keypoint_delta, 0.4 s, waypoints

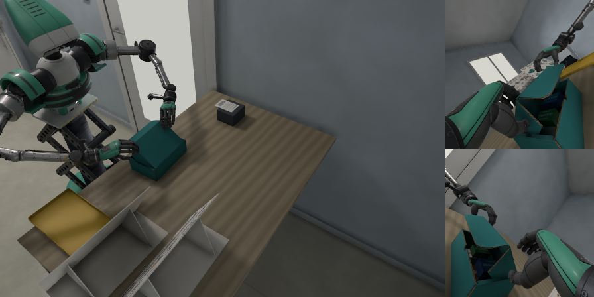R -414 963 999, 65 70 29, 66 -71 24, 51, tips 15 14 124, 21 80 125, 4 80 125, -12 81 122, -27 83 109. L -293 980 1199, 5 70 -71, 0 71 70, 40, tips 14 -20 124, 21 -77 126, 4 -73 125, -12 -70 122, -27 -71 109. Base. Camera 1931, -1 69 73, 100 1 0

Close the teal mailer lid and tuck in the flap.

R500473520464518490493525480t500496500i500504500m500504500r500504500l500504500 L500515508497503494500466478t501512500i500490499m500489500r500485500l500485500 B500500500
